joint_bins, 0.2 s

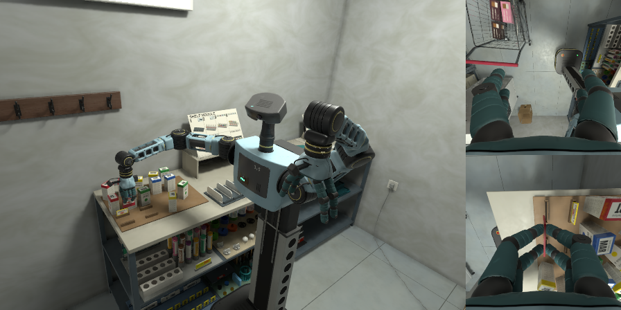R joints 87 66 -93 76 -90 83 -79, 514 -451 161, 1 0 -100, -1 -100 0, 0, tips 19 -4 131, 19 9 130, -19 8 131, -19 -5 130. L joints 6 143 8 71 -39 115 -95, 342 438 581, 0 0 -100, 0 -100 0, 112, tips 19 66 131, 19 -66 131, -19 -66 131, -19 66 131. Torso joints 790. Base. Camera 882 790 969, -58 -71 -40, -79 61 6

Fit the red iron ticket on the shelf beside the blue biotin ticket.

129 154 130 181 125 132 151 0 128 128 128 128 128 128 128 128 128 128 128 128 128 128 128 128 128 128 128 255 128 128 128 128 128 128 128 128 128 128 128 128 128 128 128 128
